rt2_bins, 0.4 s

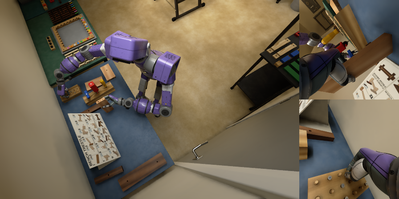R 483 -558 862, 0 -1 -100, 97 25 -1, 0, tips 15 37 124, 16 56 124, 6 44 67, -10 40 59. L 416 -186 947, 86 -52 0, 52 85 7, 13, tips 15 -24 124, 21 -52 126, 5 -52 125, -12 -52 122. Base. Camera 560 411 2111, -29 -23 -93, -49 87 -6

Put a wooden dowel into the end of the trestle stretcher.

0 128 128 132 128 128 128 255 128 128 128 128 128 128 128 129 126 128 129 127 128 128 128 128 128 128 255 128 128 128 128 128 128 128 128 128 128 128 128 128 128 128
